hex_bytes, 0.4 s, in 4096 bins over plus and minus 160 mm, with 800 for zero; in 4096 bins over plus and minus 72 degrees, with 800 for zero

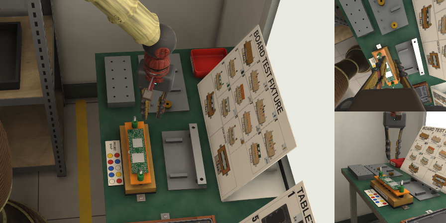R 42 1230 921, -1 100 0, 98 1 -20, 24. Camera 1386, 5 80 60, 100 -7 0

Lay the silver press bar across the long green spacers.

725C4893D8037FA6F7BED
